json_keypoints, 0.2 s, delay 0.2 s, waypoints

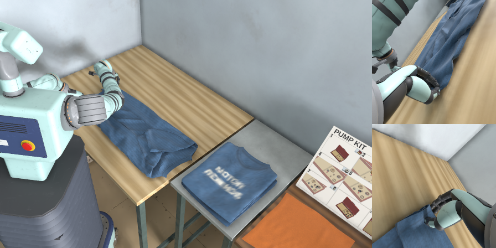R 662 -119 14, -3 1 -100, 97 -25 -3, 19, tips 13 25 104, 18 56 105, 3 57 105. L 475 8 11, 3 -6 -100, -42 90 -7, 0, tips 14 -38 100, 17 -47 102, 4 -51 103. Base. Camera -775 -631 1174, 72 5 -69, 11 -99 5
{"right": {"points": [666.1, -119.6, 134.3, 643.6, -113.9, 14.9, 681.4, -123.7, 13.7], "thumb": [12.7, 25.0, 103.8], "index": [17.9, 56.3, 105.3], "middle": [3.2, 56.9, 104.9]}, "left": {"points": [471.2, 15.7, 131.1, 470.7, 17.3, 10.7, 479.2, -0.7, 12.1], "thumb": [14.1, -37.8, 99.5], "index": [17.5, -47.3, 102.2], "middle": [3.6, -51.4, 102.8]}, "base": [0.0, 0.0, 0.000]}

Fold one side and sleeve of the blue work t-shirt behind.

{"right": {"points": [664.1, -118.9, 131.5, 648.7, -115.1, 11.9, 672.4, -121.2, 11.2], "thumb": [14.2, 37.9, 99.7], "index": [17.3, 46.3, 102.3], "middle": [3.2, 52.1, 103.4]}, "left": {"points": [472.1, 13.8, 129.1, 471.5, 15.6, 8.7, 479.9, -2.5, 10.1], "thumb": [14.6, -43.3, 98.0], "index": [17.5, -42.3, 101.2], "middle": [3.6, -47.3, 102.8]}, "base": [-0.1, 0.1, 0.001]}
